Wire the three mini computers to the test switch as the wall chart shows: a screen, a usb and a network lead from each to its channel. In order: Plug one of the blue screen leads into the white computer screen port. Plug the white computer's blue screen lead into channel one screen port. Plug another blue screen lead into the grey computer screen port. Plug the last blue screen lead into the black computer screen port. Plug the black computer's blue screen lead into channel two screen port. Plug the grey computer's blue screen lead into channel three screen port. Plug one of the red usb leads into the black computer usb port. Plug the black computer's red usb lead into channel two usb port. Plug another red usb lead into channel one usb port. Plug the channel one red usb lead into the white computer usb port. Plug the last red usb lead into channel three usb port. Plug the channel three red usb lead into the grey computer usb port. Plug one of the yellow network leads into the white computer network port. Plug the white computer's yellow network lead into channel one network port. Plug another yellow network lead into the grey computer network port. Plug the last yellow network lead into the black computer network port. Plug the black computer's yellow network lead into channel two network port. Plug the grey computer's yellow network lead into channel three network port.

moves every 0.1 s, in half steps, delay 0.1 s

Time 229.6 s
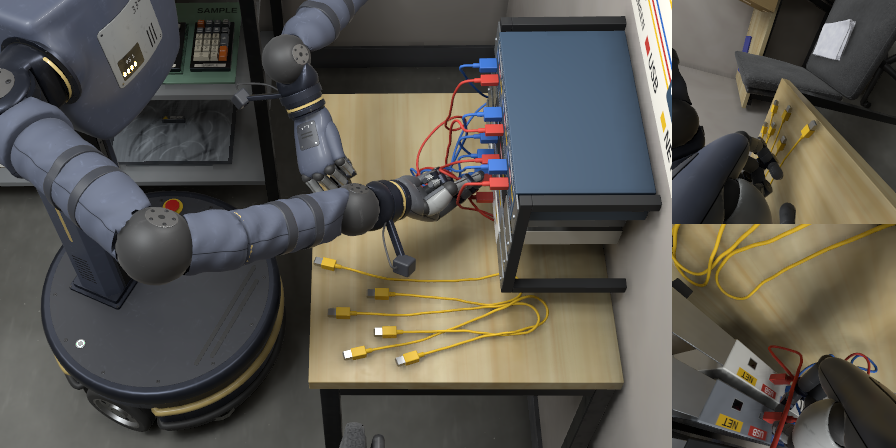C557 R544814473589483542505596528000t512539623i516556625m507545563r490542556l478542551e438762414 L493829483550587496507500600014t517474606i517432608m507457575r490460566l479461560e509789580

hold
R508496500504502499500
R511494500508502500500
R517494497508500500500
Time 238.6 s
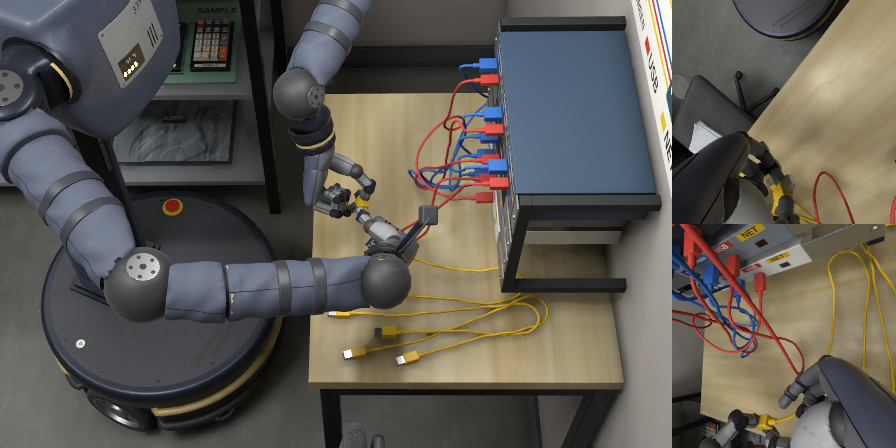C557 R504822465453529584565575510015t515526624i515568625m507544575r490540566l479539560e431776409 L502825470578553466559420513004t518467606i518441608m507455563r490457556l478459551e509756555

R489506523i500495500
R493504513t500504500i500495500
Rt500504500i500495500
Ri500495500 Lt499497498i501507496
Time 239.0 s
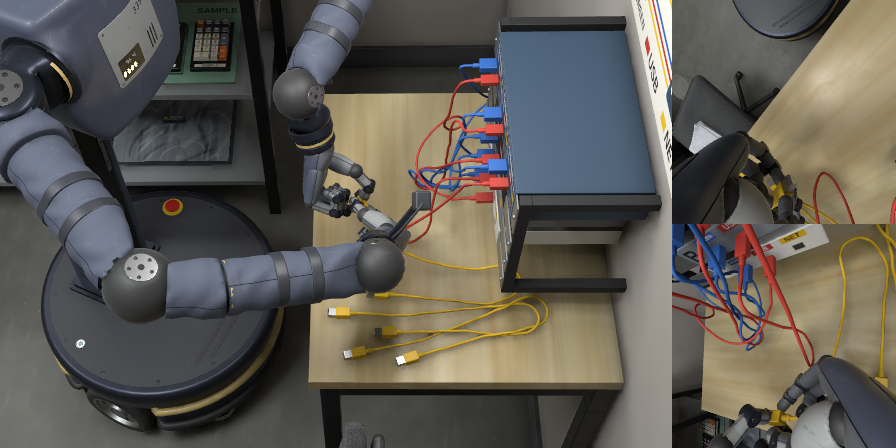C557 R501823469453529583564576510007t515531624i515562626m507544574r490540566l479539560e431776408 L502825470578553466559420513004t518467606i518441608m507455563r490457556l478459551e509756555

Rt500504500i500500499 Lt499495498i502508496
R499500501501502501500t500504500i500501499 Lt499494497i502509495
Rt500504500i500501500 Lt500493496i502510494
Rt501505498i501493498l500500499 Lt500494497i501509495
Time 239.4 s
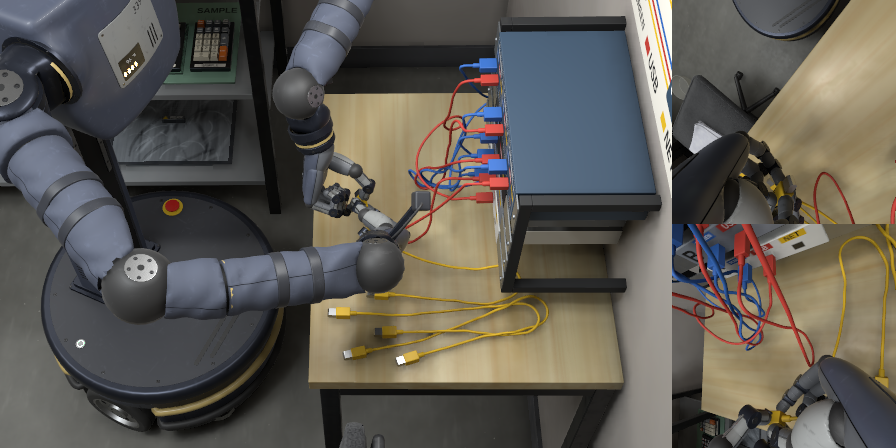C557 R501823469454528584564576509003t515535625i515562625m507544574r490540566l479539560e431776408 L502825470578553466559420513004t518467606i519441608m507455563r490457556l478459551e509756555

R499500501501500499500t502517493i503480493m500500497r500501498l501500498 Lt500497499i501506497
Rt504529486i506469485r500500497l501500497 L500500500499500499500t500499499i501502499
Rt504532484i507467483m500500497r500500497 L500500500t500501500i501499500
Rm500500497r500500497l501500497 L500500500500502500500t500502500i500498500
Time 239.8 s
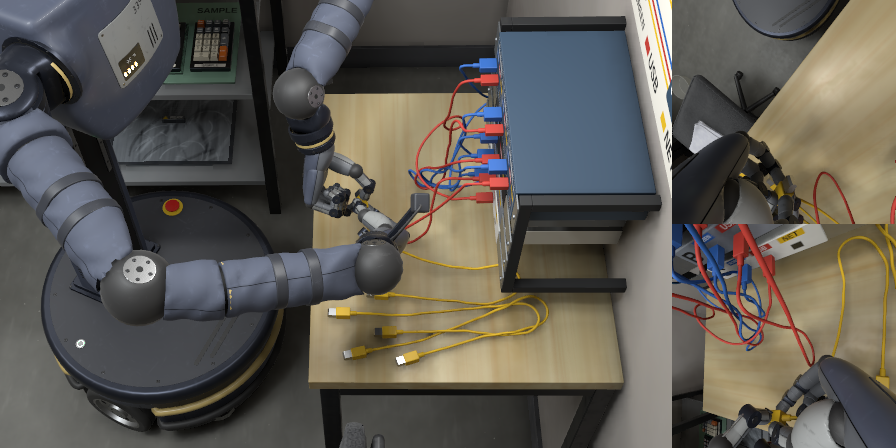C557 R501824469454528584564576510000t515537623i516559625m507544572r490540563l479539557e430776408 L502825470578552465559420513005t518467606i519440608m507455563r490457556l478459551e509756556

Rm500500497r500500497 L500500500500502500500t500504501i500496500
R500498500m500500497l501500497 Lt499505500i499495500
Rm500500497r500500497 L499500501t499506500i499493500m500501505r500502504l500500503
L489492506m500500506r500501504l500501503
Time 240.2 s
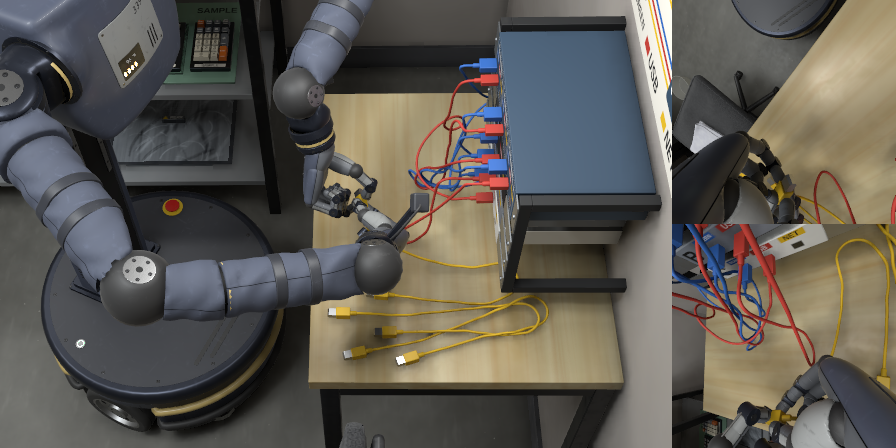C557 R501823469454528584564576510000t515537623i516559625m507544568r490540560l480539554e430776408 L502825470578552464559420513013t517472606i518435608m507455564r490457556l478459552e509756556

Rm500500497r500501497l500501498 L477484511t500502500i499497500m500500506r500502507l501502506
L465476516m499500506e494474497
Rm500500497 L461474517500498500500r500500504l500500503e494474497
Rm500500497r499501498l500501499 L466478514m500501504r500500502l500500502
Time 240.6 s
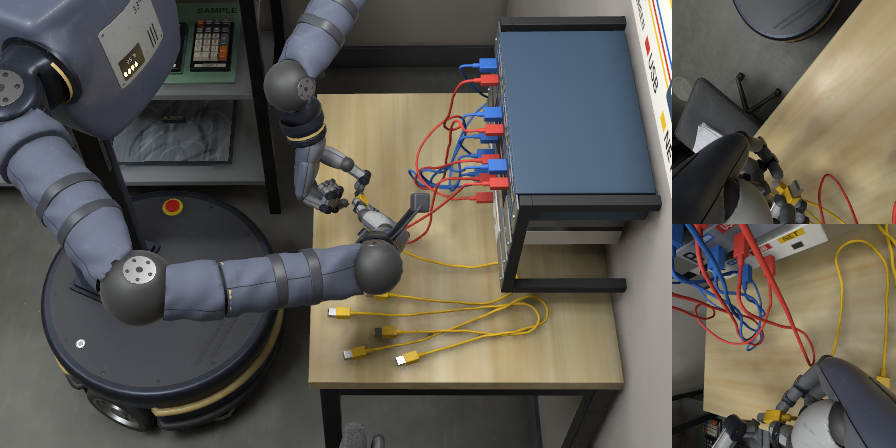C557 R501823469454528584564576510000t515537623i516559625m507544566r490541558l479540553e430776408 L497822473578552465559420513016t517475606i517432608m506456571r490459563l479461557e508752556

L476484510m500501502r500500502l500500502
hold
Rm500501499r500501499l500501499 L497498503r500500502
Lr500501501
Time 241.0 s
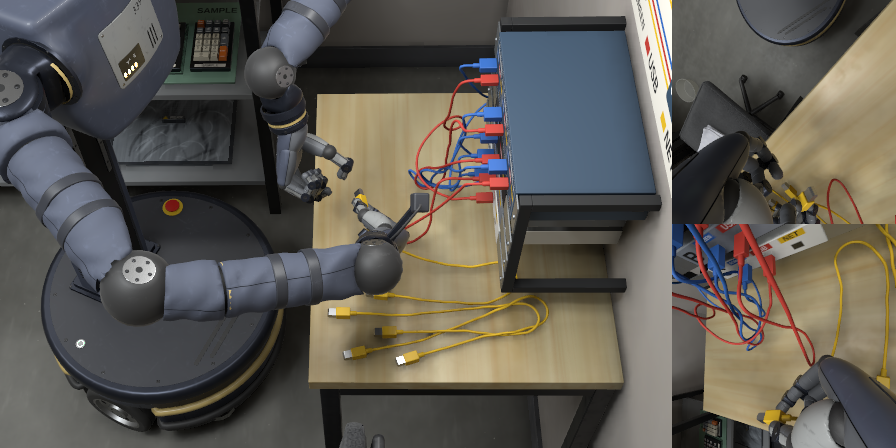C557 R501823469454528584564576510000t515537623i516559625m507545563r490542556l478542551e430776408 L493819475578552465559420513015t517475606i517432608m506457574r490460566l479461559e508751556

L500500500
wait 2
R494500494503508503500 L500502500497494503500
R489502489507516507500e473498482 L499504501493486507500
R483504480509524511500 L499504501489480511500
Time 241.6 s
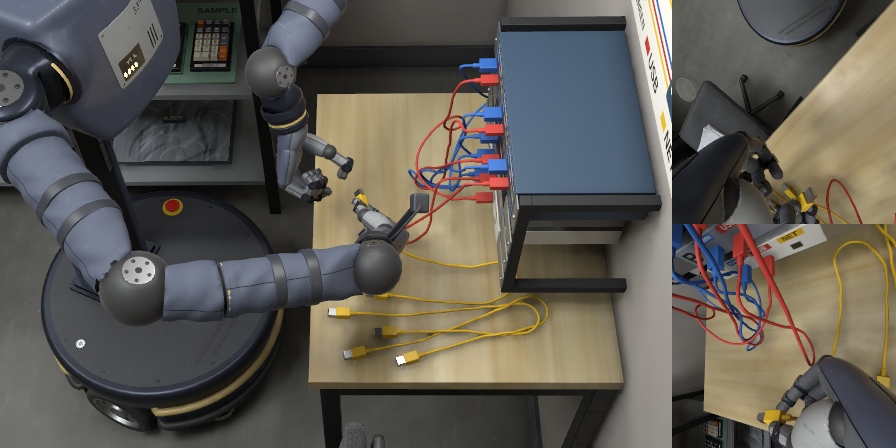C557 R501823468457526586563577508000t515537623i516559625m507545563r490542556l478542551e428776406 L493819475578553467560421516015t517475606i517432608m506457574r490460566l479461559e508752556

R479504476511530514500 L500506503483474514500
R476504476514534514500 L500508503482470516500
R476504476514534514500 L500508503482470516500
R476504476513534515500 L501508501480472514500
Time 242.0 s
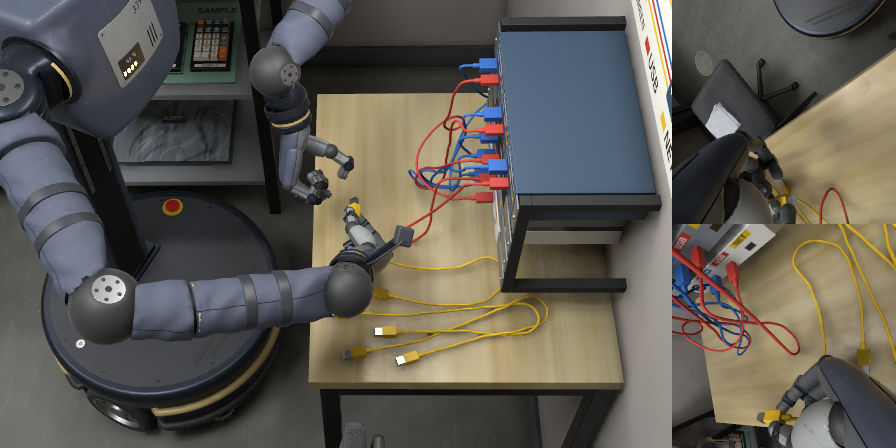C557 R497824464475515596557582502000t515537623i516559625m507545563r490542556l478542551e416778399 L493821476578558476562431537015t517475606i517432608m506457574r490460566l479461559e510756559

R476504476513532515500 L501508501480472514500
R476504479514532514500 L503506503482470516500
R476504479514534514500 L501506504482470516500
R474504478513534515500 L501508504482470516500
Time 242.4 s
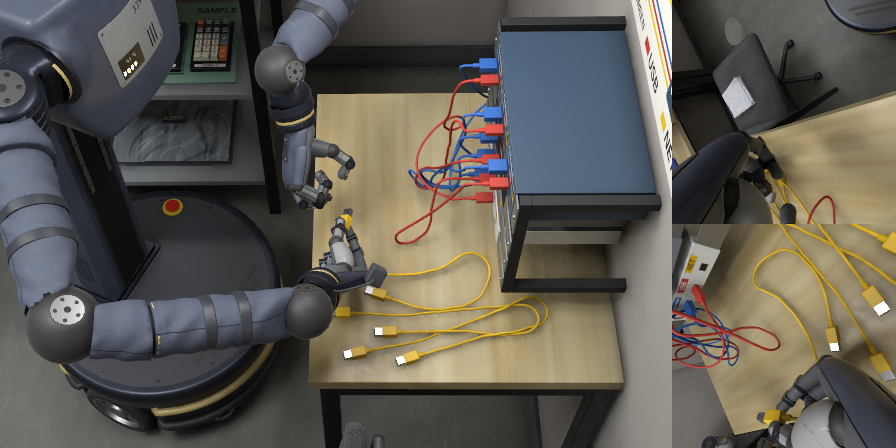C557 R493824459499503600547588498000t515537623i516559625m507545563r490542556l478542551e404779395 L493823476575564485559445559015t517475606i517432608m506457574r490460566l479461559e511762563

R474504478513532515500e445490485 L501508504482472516500
R476504479514532514500 L501508504483472514500
R477502480514534514500 L503508503483470514500
R476502479516534515500 L503506503480470514500
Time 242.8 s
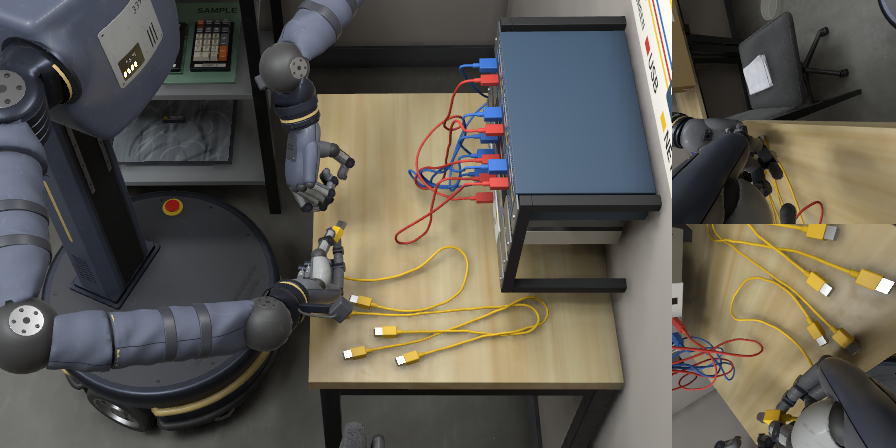C557 R489825454524495597536593496000t515537623i516559625m507545563r490542556l478542551e392777392 L493825477570571492549460577015t517475606i517432608m506457574r490460566l479461559e511769567

R476502479514534514500 L501506504480472514500
R474504480513532515500 L501508504482472516500
R476502482513532515500 L503508503482470516500
R479502482513532515500 L504508504482470516500e497526514
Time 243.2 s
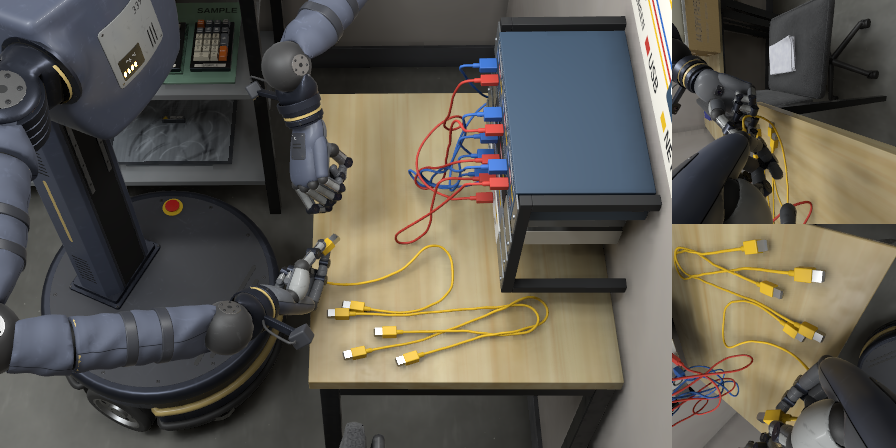C557 R484825449548489587525597499000t516537623i516559625m507545563r490542556l478542551e381776391 L493827478563578496534477591015t517475606i517432608m506457574r490460566l479461559e511776571

R481502482514534514500 L503508506482470516500
R496500487514534514500 L501508504482472513500
R513500493513532515500 L501508504482472513500
R537500500513532515500 L504506504486476511500
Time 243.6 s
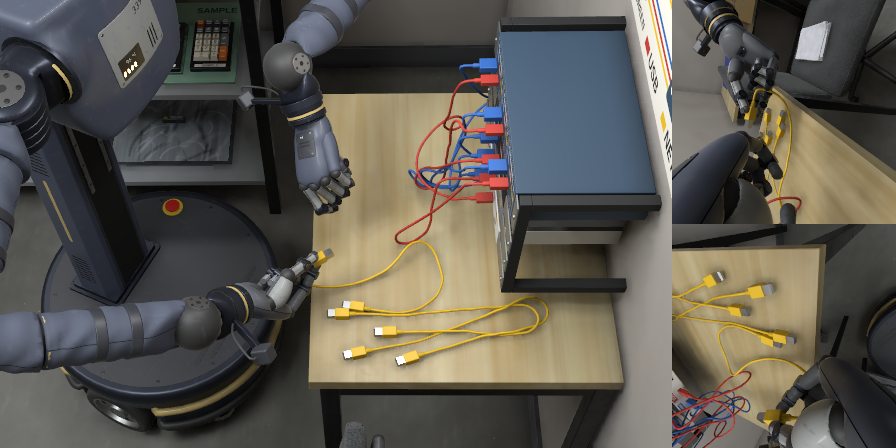C557 R483825445569487571514599504000t516537623i516559625m507545562r490542556l478542551e376773391 L493829479555584498515493599015t517475606i517432608m506457574r490460566l479461559e510782574

R557500505513532515500 L503504503490484510500
R567500509513530513500 L501502501494492506500
R569500512510526510500
R569500518506520508500
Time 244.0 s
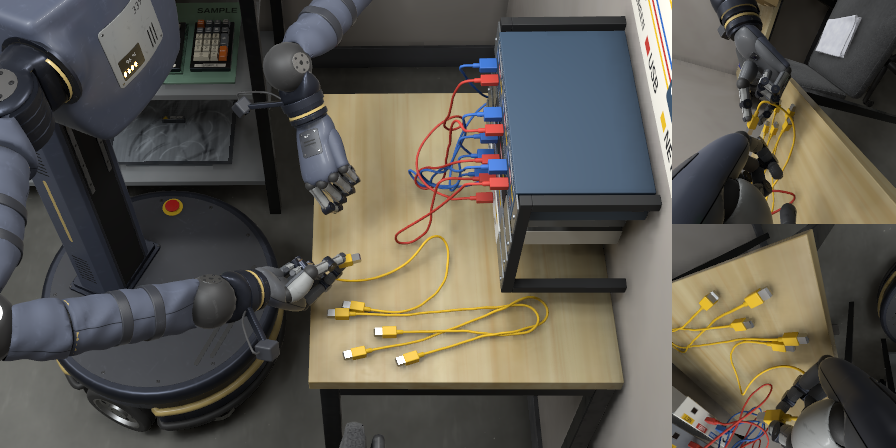C557 R498826446586489550505599512000t516537623i516559625m507545562r490542556l478542551e393765391 L494829480549587498504500600015t517475606i517432608m506457574r490460566l479461559e510785576

R569498523504512507500
R570500526503508506500
R568500531503506503500
R568498531501506501500
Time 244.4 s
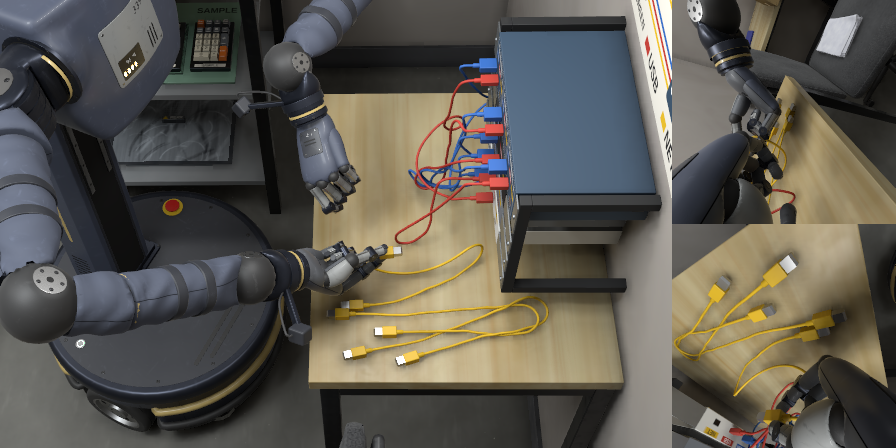C557 R511826450589492544503599514000t516537623i516559625m507545562r490542556l478542551e411760397 L494829480550587498504500600015t517475606i517432608m506457574r490460566l479461559e510785576

R567500529503506503500
R568500528503506503500
R570500529501506504500
R570500529500506503500
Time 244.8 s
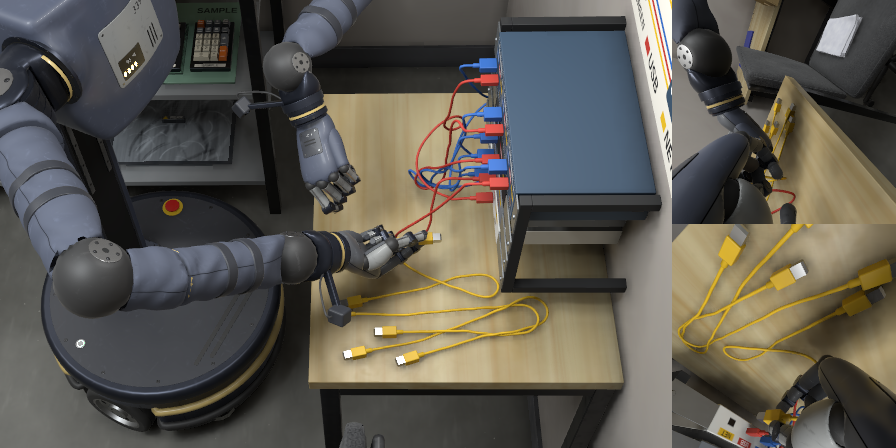C557 R526826457591492540502599516000t516537623i516559625m507545562r490542556l478542551e427759405 L494829480550587498504500600015t517475606i517432608m506457574r490460566l479461559e510785576

R565498528501506501500
R553500524
R537500517501504501500
R518500507
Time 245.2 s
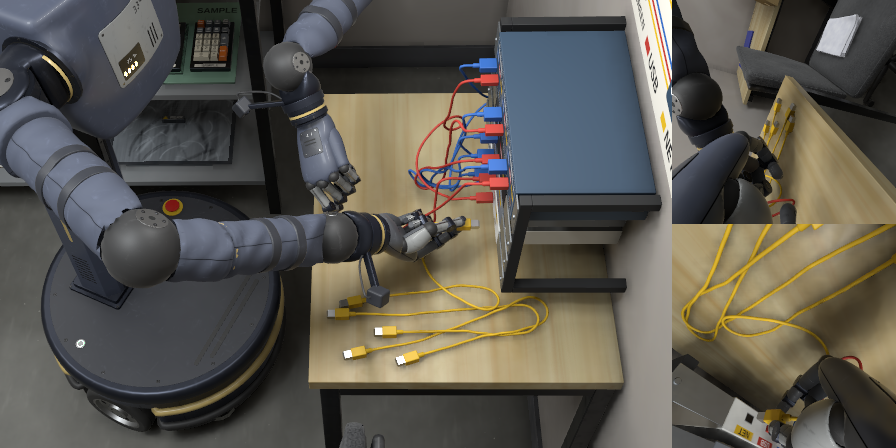C557 R539826462593493537501599517000t516537623i516559625m507545562r490542556l478542551e437759413 L494829480550587498504500600015t517475606i517432608m506457574r490460566l479461559e510785576

hold
hold
hold
R500500500
R504500501
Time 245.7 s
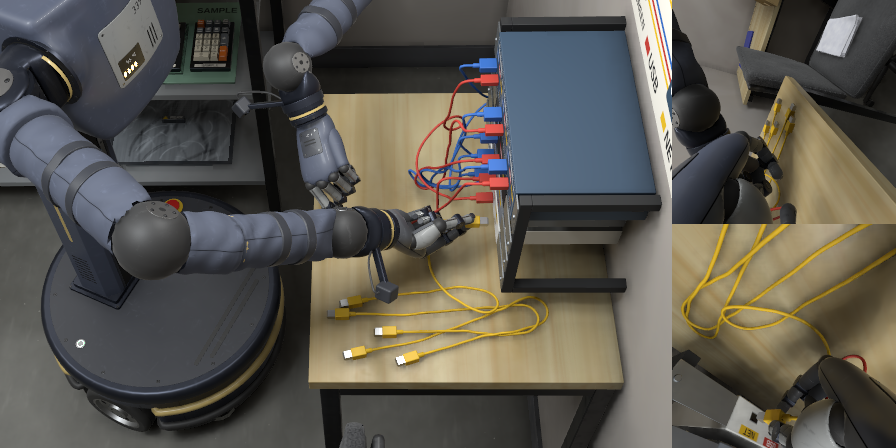C557 R540826463593493536501599517000t516537623i516559625m507545562r490542556l478542551e437758414 L494829480550587498504500600015t517475606i517432608m506457574r490460566l479461559e510785576

R510498501497500503500
R514498500
R514498500
R511500500
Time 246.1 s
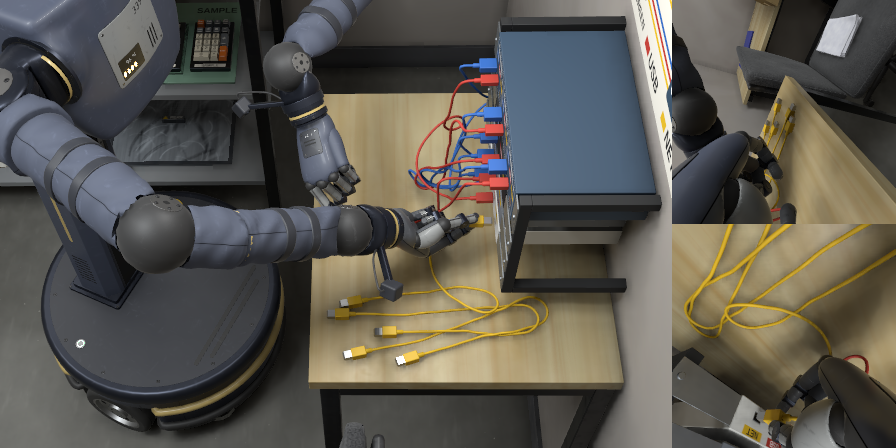C557 R543826463593495536499599516000t516537623i516559625m507545562r490542556l478542551e439758416 L494829480550587498504500600015t517475606i517432608m506457574r490460566l479461559e510785576

R511500497
R508500497
hold
hold
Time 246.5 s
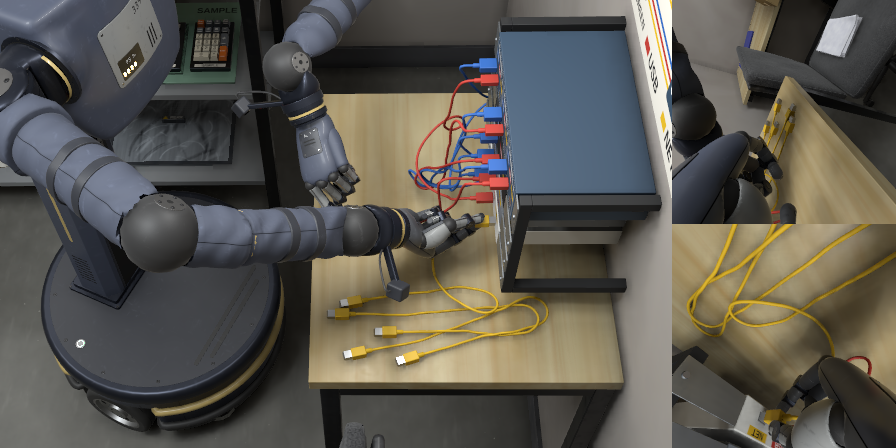C557 R544826463593495537499599516000t516537623i516559625m507545562r490542556l478542551e440758416 L494829480550587498504500600015t517475606i517432608m506457574r490460566l479461559e510785576

R511498497
R517498497
R520498497
R523498497
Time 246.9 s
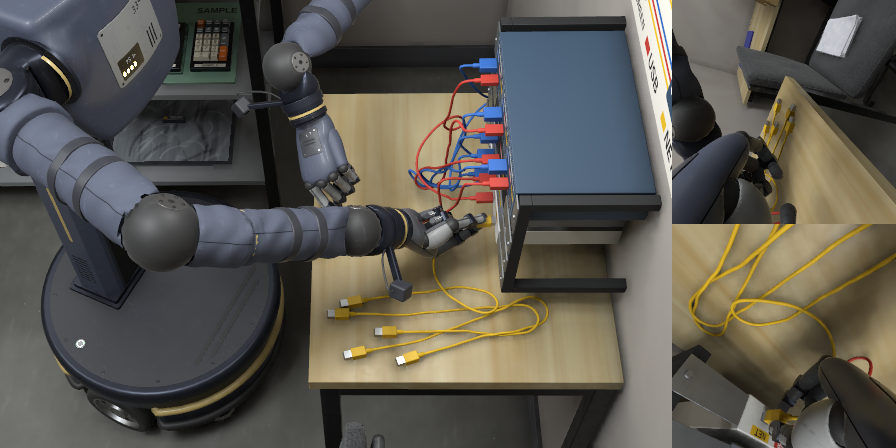C557 R545826462593495537499599516000t515538623i516559625m507545562r490542556l478542551e440759417 L493829480550587498504500600015t517475606i517432608m506457574r490460566l479461559e510785576

R527498496
R528496497
R523498497 L504502499500500500500
hold
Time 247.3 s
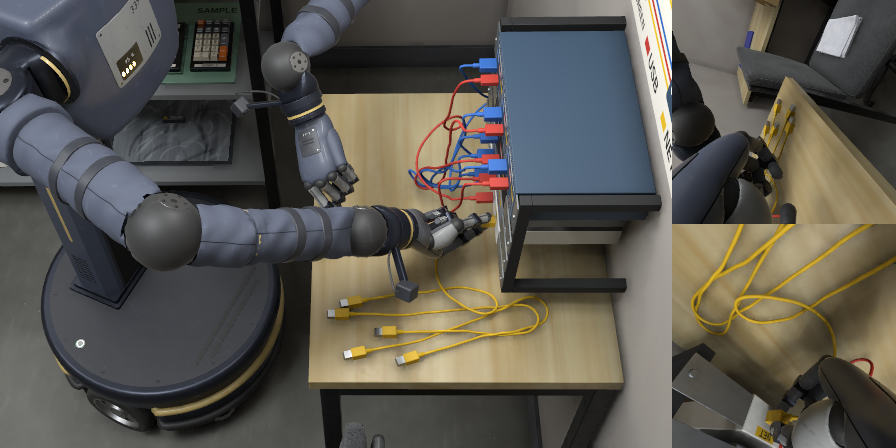C557 R547826462593495537499599516000t514538623i516559625m507545562r490542556l478542551e441760418 L493829480550587498505500600015t517475606i517432608m506457574r490460566l479461559e510785575

hold
hold
R513498498
R506498500
R501498501
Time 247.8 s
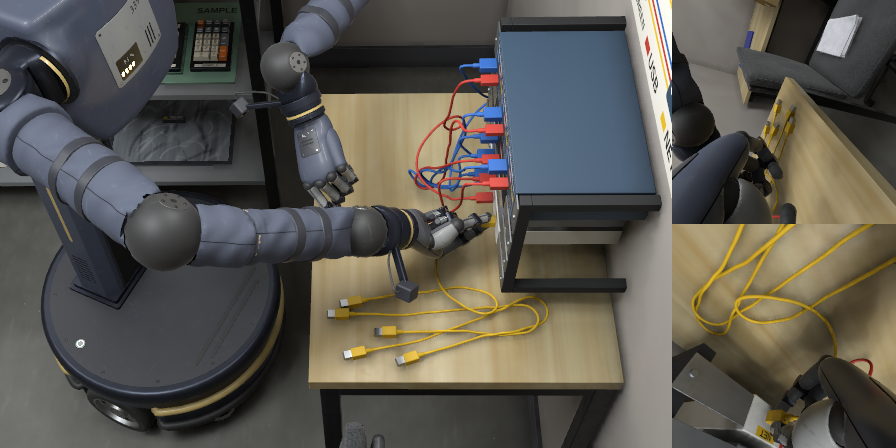C557 R547826462593495537499599516000t514538623i516559625m507545562r490542556l478542551e441759417 L494829479550587498504500600015t517475606i517432608m506457574r490460566l479461559e510785575

R497498500t505530486i507469484r500501500
R499498501t503519492i504479490m500500502r500500501l500499501
Rt501498499i501499498m500498506r500499503l501499503
Rt500482501i499514500m500497508r500498508l501498507 L499500501
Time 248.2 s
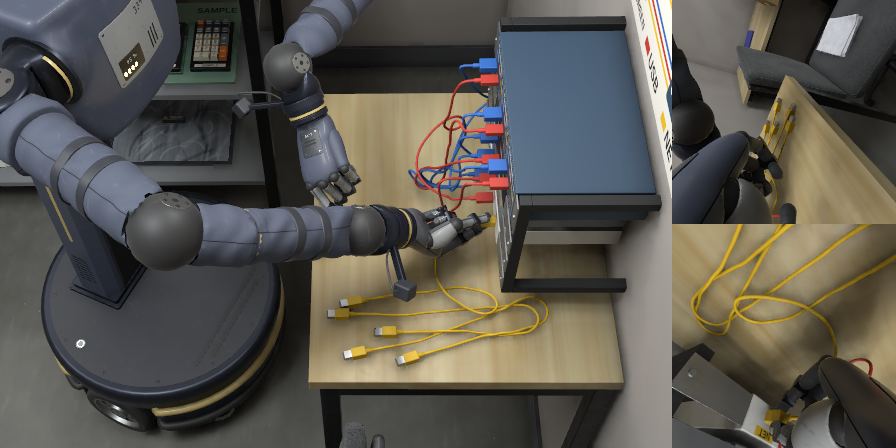C557 R546825463593495536499599516000t515537623i516559625m507545563r490542557l478541551e441759417 L494829479550587498504500600015t517475606i517432608m506457574r490460566l479461559e510785575

R500498500500502500500t500480501i499517501m499499509r500499506l500499505
Rt500482501i499518501m499500507r500499504l500499503
R496500501t500493500i500507500m499501507r500500504l500500502
R479500499499496499500t500499500i500501500m500501505r500500503
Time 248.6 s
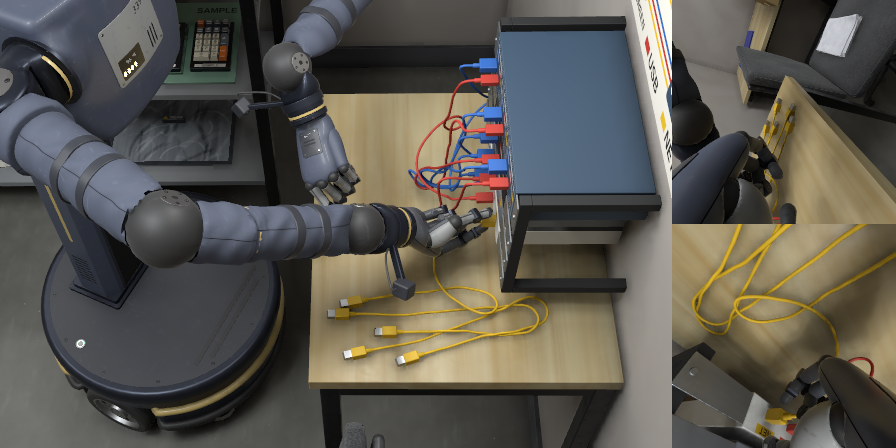C557 R546825462593495535500599516027t515518624i515577625m506543573r490541563l478539557e441758417 L494829480550587498504500600015t517475606i517432608m506457574r490460566l479461559e510785575

R459500496496492496500i500498500r500500502
R441498495496488493500l500500501
R431496491494486492500m500500498l500500501
R432494486494482492500
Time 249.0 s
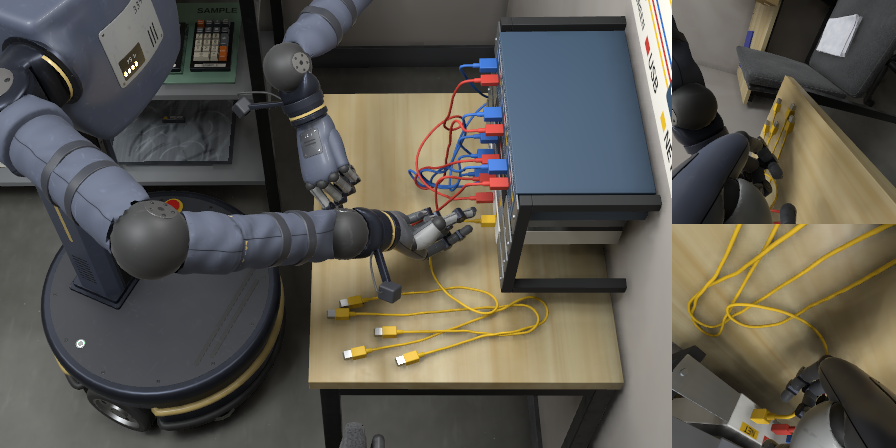C557 R536825462591493542502599513027t515518624i515576625m506544577r490540566l478539559e432758409 L494829480550587498504500600015t517475606i517432608m506457574r490460566l479461559e510785575

R442492479493480490500t500504500i500497500 L500500497
R456492468490476490500i500496500m500500499 L503504483500498500500
R469488455487472487500t500504500i500496500e430556457 L504508462500494500500
R478488442487468485500t500504500i500496500e432570467 L508514435500490500500
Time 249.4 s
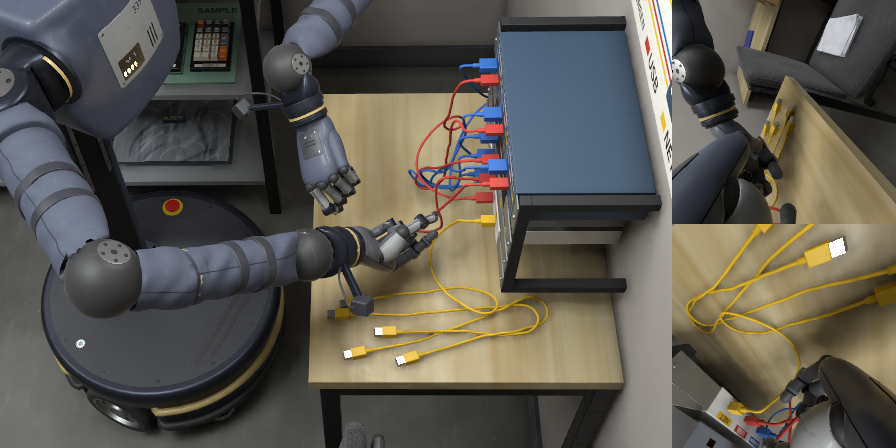C557 R525823457582490556507599507022t515521624i515573625m506544575r490540566l478539559e418766399 L494830477550587498503500600015t517475606i517432608m506457574r490460566l479461559e510786571

R485488435487466485500i500496500e446566478 L511518415500488500500
R487486434487466485500t500503500i500496500e459552488 L512522405500486500500
R488486438487466485500t500507499i500493499m500500499r500500499e475538495 L512522405500486500500
R490484439486466483500t499502500i499498500m500499500r499500500e489526500 L512520405499486499500
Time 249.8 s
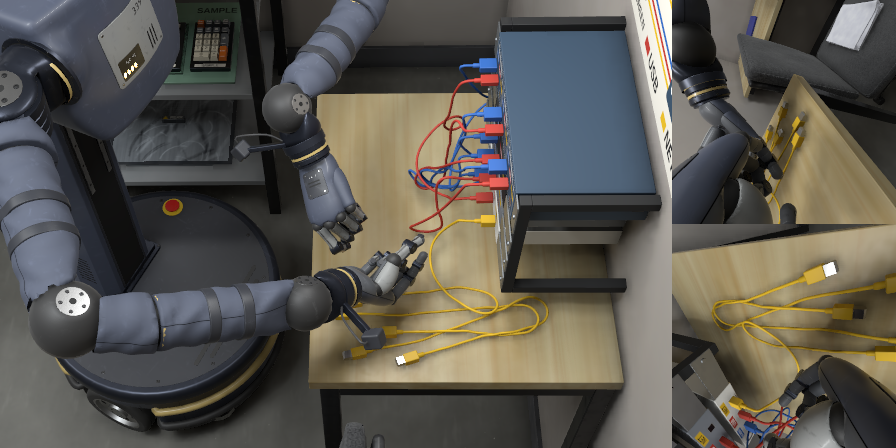C557 R520820444565488575517598500017t515525624i516569625m506544574r490540566l478539559e409777396 L497834459550587504494499600015t517475606i517432608m506457574r490460566l479461559e506788552

R488484441486466483500t500508498i500492498m500500499r500500499l501500499e500518503 L511520409499488499500
R490484439489466483500t500498501i500502501m500500501r500500501l501500500e513508507 L509514428499490499500
R490486442487468485500e524506510 L507510450499492499500
R491486455489472486500m500500501 L504504476
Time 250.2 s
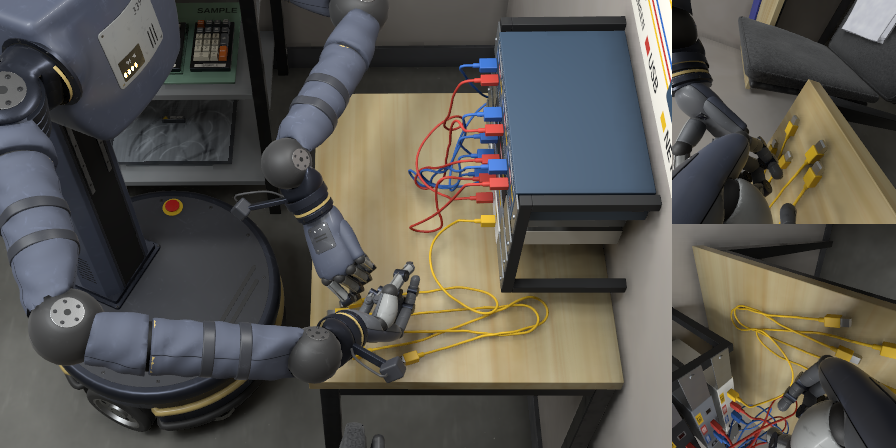C557 R517817429540490591531595496012t515528624i516567625m506543574r490540566l479539559e411780397 L499838441549586508484499599015t517475606i517432608m506457574r490460566l479461559e499790537

R494490469491480492500t500498500 L500502494
R497494486496490496500
hold
hold
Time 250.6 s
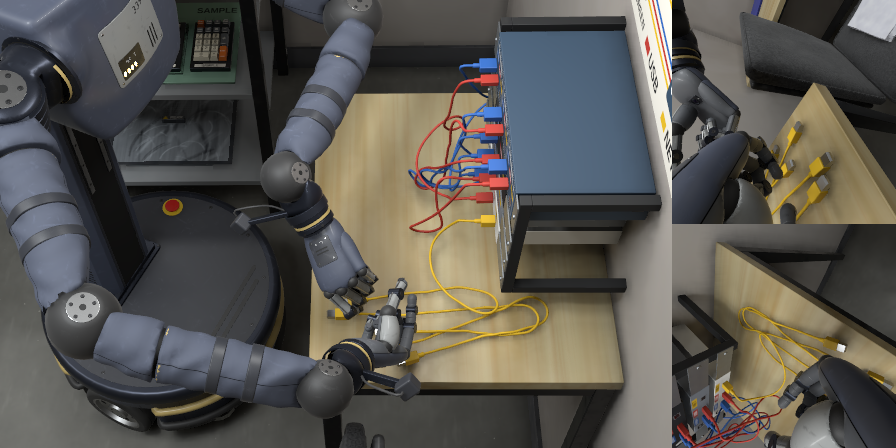C557 R516815425531493595536593496015t515526624i516568626m506543575r490540566l479539559e414780398 L499838440550586508484500599015t517475606i517432608m506457574r490460566l479461559e499790536

R500500500
L501502501t500499500
L504510504499498501500i500501500
L507522507500496503500
L510532510500494503500
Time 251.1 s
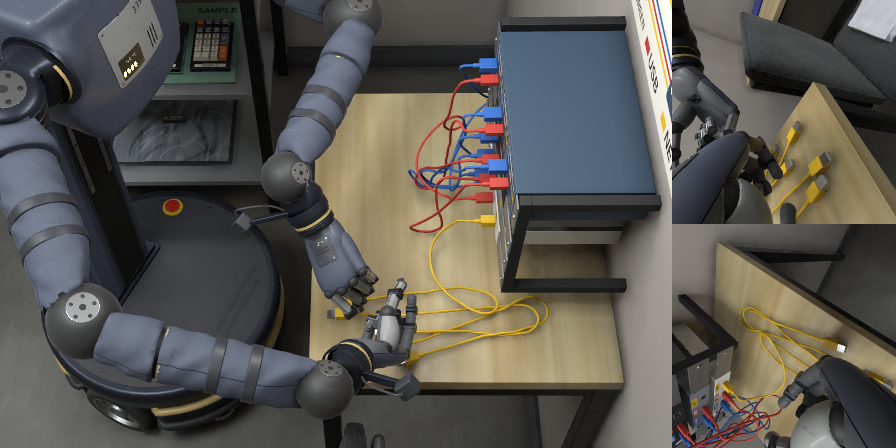C557 R516815425531492595536593496015t515526624i516568626m506543575r490540566l479539559e414780398 L499840441549587508483500599015t517474606i517432608m506457574r490460566l479461559e499791537

L510536510499494501500
L507532507
L501522504t500499500
L494512511t500497499i500503499
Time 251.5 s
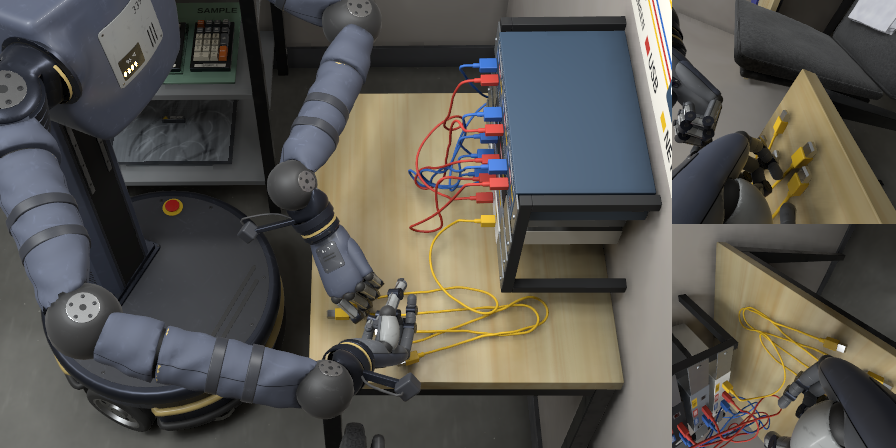C557 R516815425531493595536593496015t515526624i516568626m506543575r490540566l479539559e414780398 L501847442548587509480500598014t517474606i517433608m506457574r490460566l479461559e498795538

L490506521t500497500i500503500
L489502526i500503499e510496515
L489502526t500494498i501506498m500500498r500499498l500500498e509496514
L487502521t500501500i500501500m500500501r500499500l500501500
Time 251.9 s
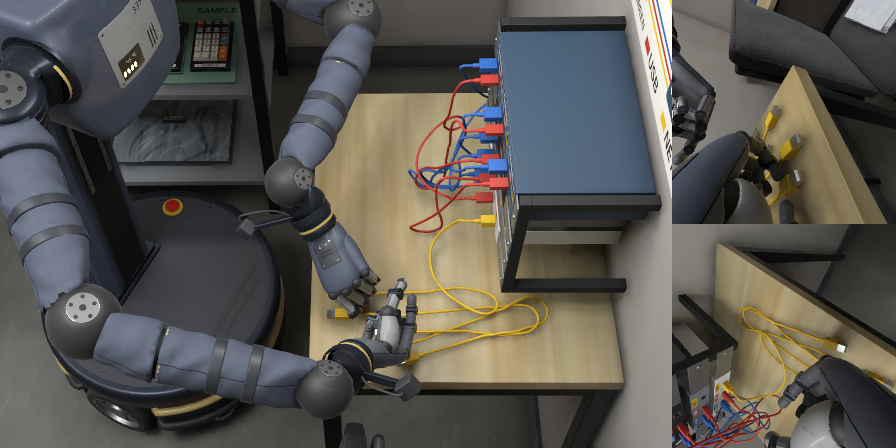C557 R516815425531493595536593496015t515526624i516568626m506543575r490540566l479539559e414780398 L499848447548587509480501598010t517471606i518435607m506457574r490460566l479461559e500795542

L486504517t501496499i501505499m500500499r500500498l500500499
L490506507t500502501i499498501m500500502r500500501l500500501
L496506499t500498501i500503501
Lt500497501i500503501
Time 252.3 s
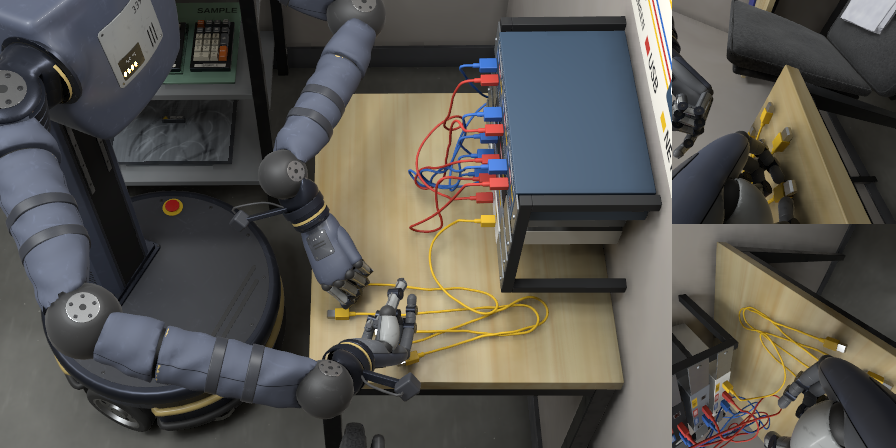C557 R516815425531493595536593496015t515526624i516568626m506543575r490540566l479539559e414780398 L497849449548587509480500598007t518469606i518437607m506457574r490460565l478461559e500796543

L499500499501500499500l501500501
Lt500499500i500501500
Lt500497497i501505497m500499499r500500499l501500499
Lt501492495i502509494m500500497r500500497l500500497
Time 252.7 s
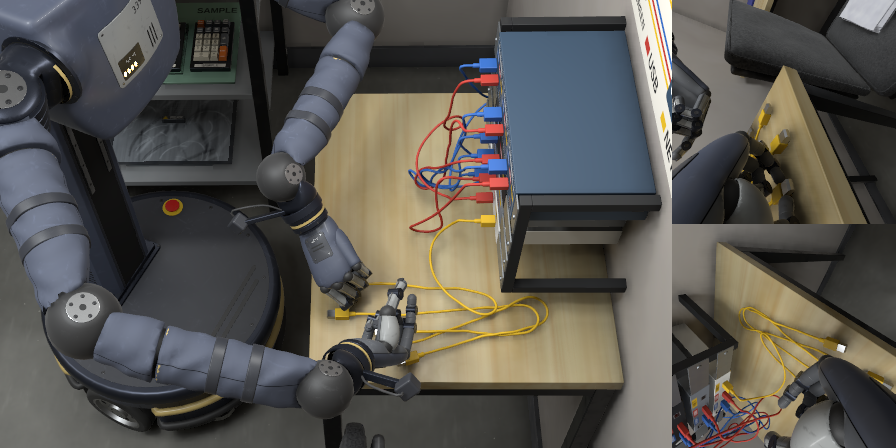C557 R516815425531492595536593496015t515526624i516568626m506543575r490540566l479539559e414780398 L497849449548587510480500598004t518467607i518439608m506457574r490459566l479461560e499796542

L500500500500500497500t501488494i502513493
L500500500t501493497i502508496m500500497r500500497l501500497
L500496500t500497499i501505498m500500497r500500497l501499498
L499482501504504499500m500500497l501499498
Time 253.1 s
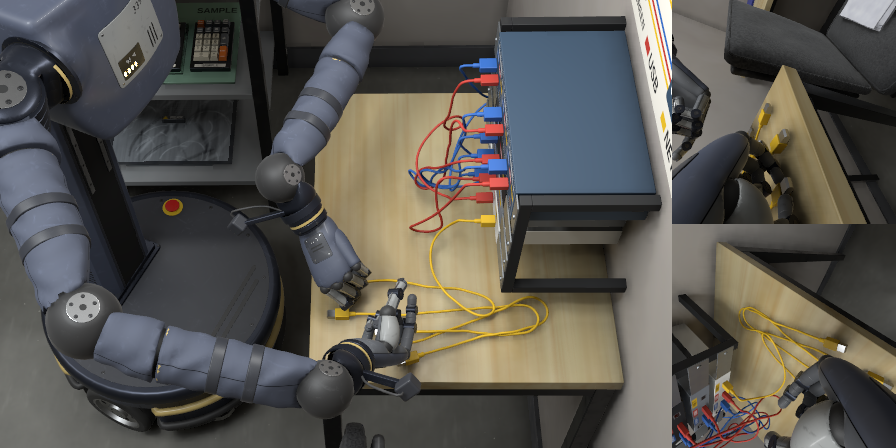C557 R516815425531492595536593496015t515526624i516568626m506543575r490540566l479539559e414780398 L497849449549586510480500598003t518466605i518440608m506457570r490460562l479460556e499796542

L499468501507510496500m500500497r500500497l500500498
L500462503510518493500t500495499i501506497m500500497l500500498
L501464504514524491500m500500497r500500497l500500498
L501474507517528491500
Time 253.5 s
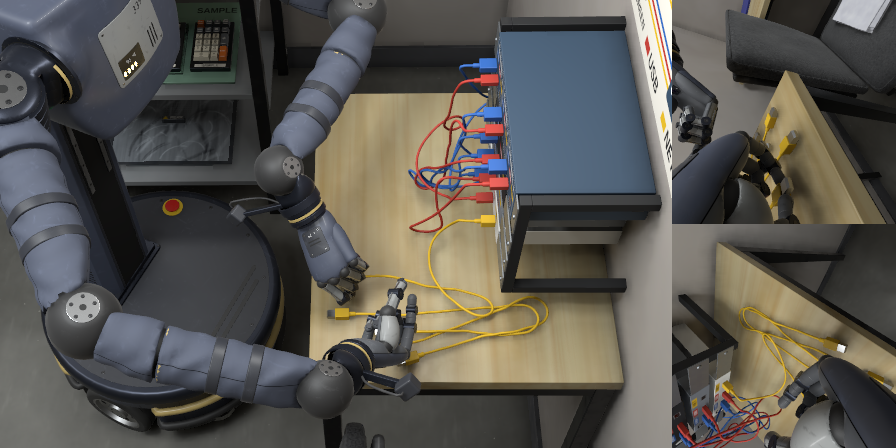C557 R516815425531492595536593496015t515526624i516568626m506543575r490540566l479539559e414780398 L497843449554584510490495599003t518466606i518440608m506457567r490460559l479460554e502790542

L501484510518528490500i501507497m500500497r500499498l500499498
L503488511517530489500
L502488513517530489500
L502488513517530489500m500499499r499499499l500499499e510464504
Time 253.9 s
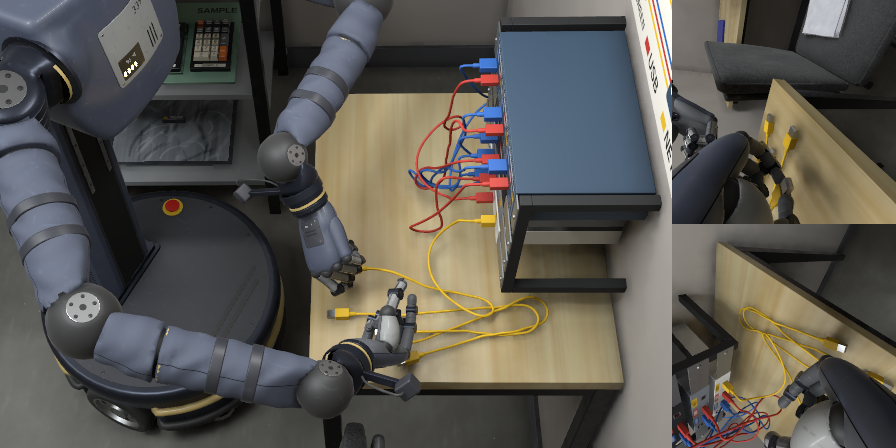C557 R516815425531492595536593496015t515526624i516568626m506543575r490540566l479539559e414780398 L498839451563577507513480597003t518466606i518440608m506457564r491459557l479459551e504784543

L503488511518530490500
L503488511518530490500
R499500501500498500500 L503488511517530489500m500499499r500498499
R499502507497494497500 L503488511517530489500
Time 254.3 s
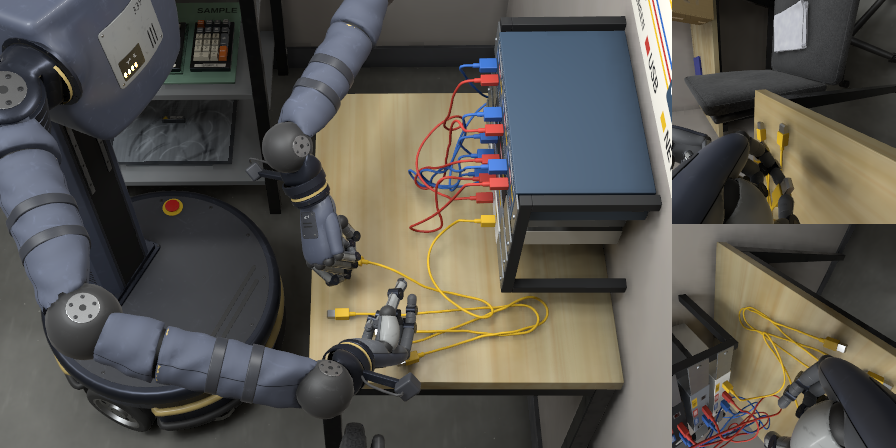C557 R515815425530493595536593496015t515526624i516568626m506543575r490540566l479539559e414781398 L498836454571571501532466588003t518466606i518440608m506456563r490458556l478458551e506777545

R497502514496488493500 L503488511520530489500
R495504523491478489500 L503488511520530489500
R492506528489472486500 L503488511517530489500
R492506534487470485500 L504488513517528489500
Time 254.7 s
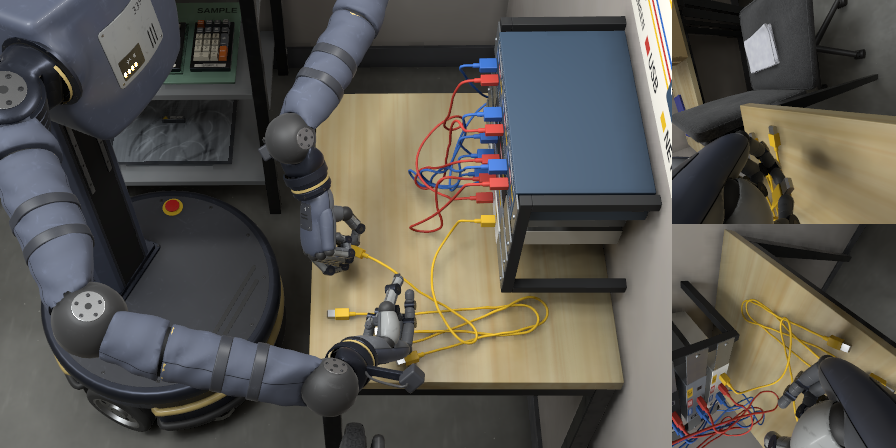C557 R514816430516496599543590496015t515526624i516568626m506543575r490540566l479539559e417781400 L499833456576564494547451574004t518466606i518440608m506455562r490457556l478458551e506771545

R492506534487470485500 L504488513517528489500
R490506535487468487500 L502488513518530490500
R490506535487468487500 L502488513518530490500e500466503
R492504537487470485500 L504488513517530489500
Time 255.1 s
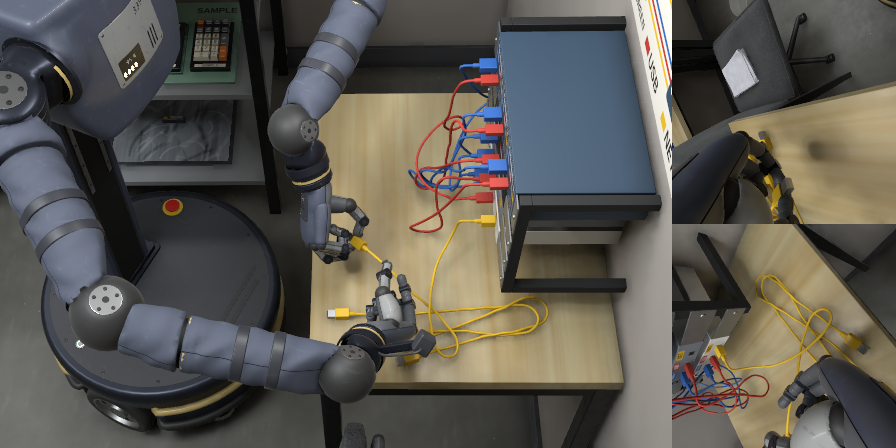C557 R511818436495504600551586499015t515526624i516568626m506543575r490540566l479539559e422782403 L500831458579560486556440557004t518466606i518440608m506455562r490457556l478458551e507765546

R490504535487470485500 L504488513518530487500
R492504537487468485500 L503488511520530489500
R490506535487468485500e523486514 L503486511518530490500
R492506537489468486500e523488517 L504488513517530489500
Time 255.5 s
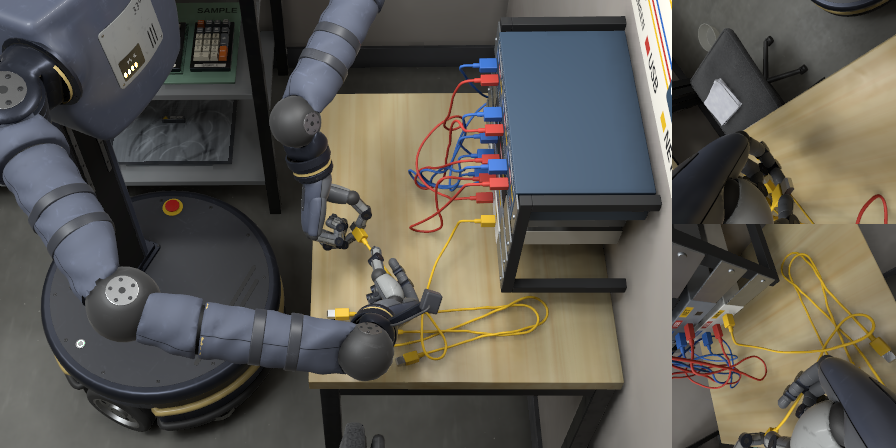C557 R509820444474515595561579504015t515526624i516568626m506543575r490540566l479539559e427780406 L501828460580555476560428535004t518466606i518440608m506455562r490457556l478458551e506759547

R490504535489470486500 L504488513517528489500
R493504530489476489500 L504490510514522491500
R495502520491484492500 L503492506510516493500
R496502510 L501496504
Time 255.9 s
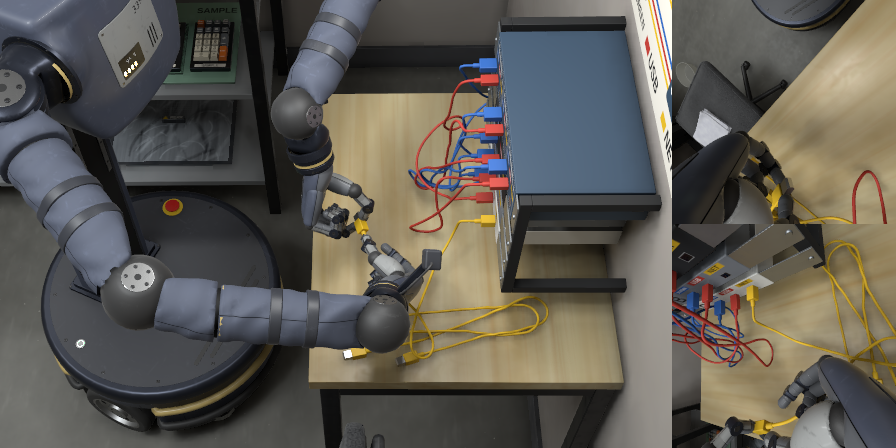C557 R506821450458526587567574510015t515526624i516568626m506543575r490540566l479539559e431779408 L502826462578553466560421515004t518466606i518440608m506455562r490457556l478458551e506755548

L500498500501502499500
R500500500500498500500 L500500500
hold
R500500500500500500500
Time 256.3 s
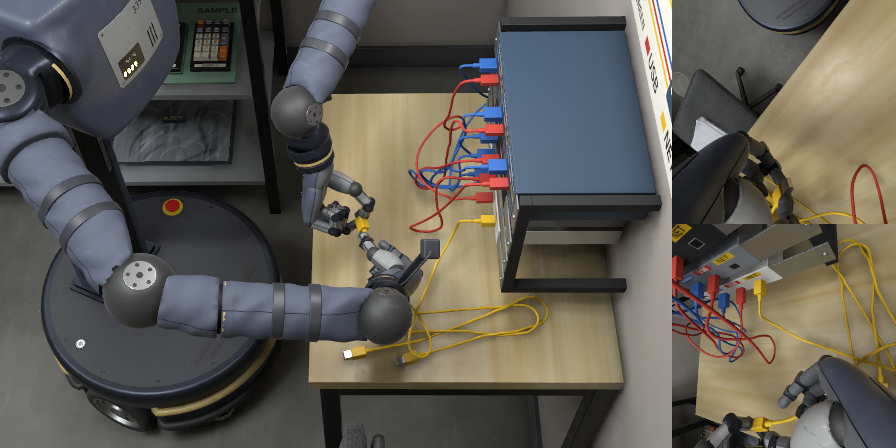C557 R506821451456527585567573512015t515526624i516568626m506543575r490540566l479539559e431779409 L502825462578552465559420513004t518466606i518440608m506455562r490457556l478458551e506755548

R499500501
R494504509503498500500
R490508518507496499500
R486510528510494499500
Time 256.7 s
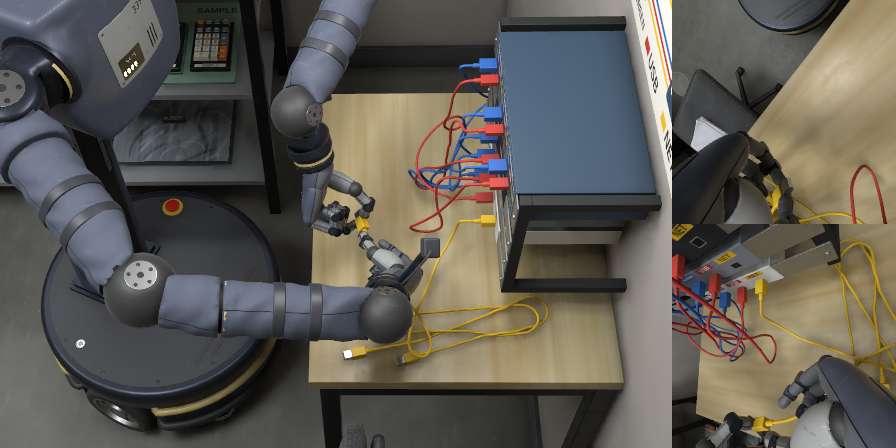C557 R505822452455526585567573513015t515526624i516568626m506543575r490540566l479539559e430780409 L502825462578552466559420513004t518466606i518440608m506455562r490457556l478458551e506755548

R485510533508494500500t500504500i500495500
R485508530t500505500i500494500
R487504524t500505500i500494500
R493502513501500499500t500504500i500493500
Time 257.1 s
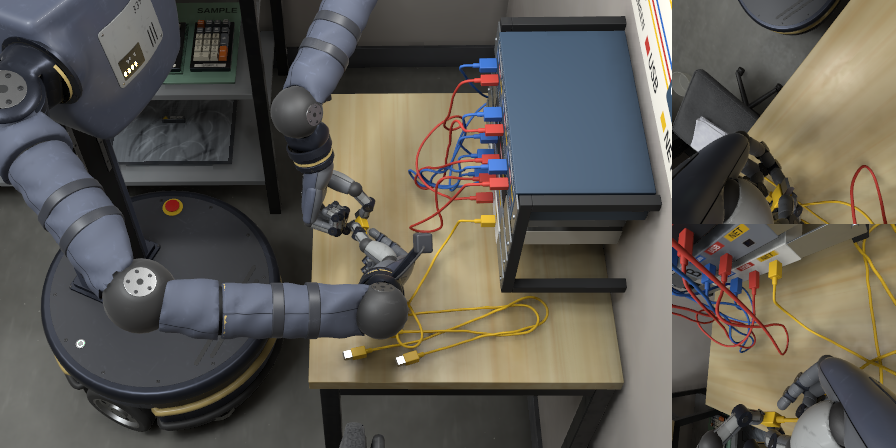C557 R502824458452522585567572519009t515529624i516563626m506543574r490540567l479539559e429783408 L502825462578552466559420513004t518466606i518440608m506455562r490457556l478458551e506755548

Rt500504500i500494500
Rt500504500i501493500
R499500501501502501500t500504500i500498499
Rt500506498i501490497r500500499 Li502507496
